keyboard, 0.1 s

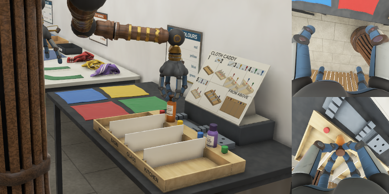R 143 529 1782, -1 100 0, 36 1 -93, 25, tips 0 -23 178, 22 0 178, 0 22 179, -22 0 179. L -531 412 1982, 0 100 0, 99 0 -14, 195, tips 0 110 179, 110 0 179, 0 -110 179, -110 0 179. Base. Camera 1521, 1 29 96, 100 -3 0

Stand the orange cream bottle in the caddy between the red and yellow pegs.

R> f2 x14
